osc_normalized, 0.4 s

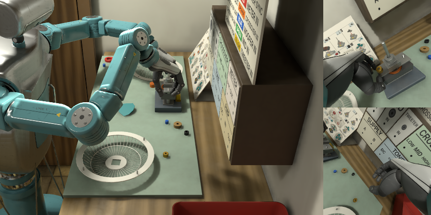R 601 -92 1047, 0 0 -100, 97 23 0, 24, tips 15 28 124, 24 66 125, 6 66 126. L 605 262 900, 1 -24 -97, -100 -2 0, 12, tips 17 -29 106, 17 -67 108, 6 -43 74. Base. Camera 572 -1144 1671, 1 84 -54, 100 -1 1

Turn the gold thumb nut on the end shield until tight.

[0.000, 0.000, 0.000, 0.000, 0.000, 0.000, 0.50, 0.000, 0.000, 0.000, 0.000, 0.000, 0.000, 0.000, 0.000, 0.000, 0.060, -0.138, -0.001, 0.000, 0.000, 0.000, 0.75, 0.004, 0.006, 0.001, 0.000, 0.000, 0.000, 0.000, 0.000, 0.000, 0.002, 0.001, 0.000]
